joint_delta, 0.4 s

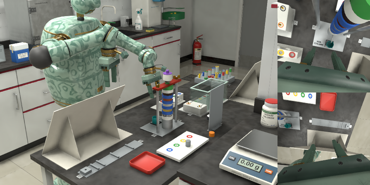R joints 111 69 -89 125 146 -123 99, 376 -300 340, 0 1 -100, 0 -100 -1, 56. L joints 64 26 -71 110 87 -114 92, 461 61 158, 26 -10 -96, -35 -94 0, 53. Torso joints 340. Base. Camera 1000 -1520 794, -35 87 -35, 93 36 -3

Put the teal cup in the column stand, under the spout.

L541542515536575472514500 B500500500
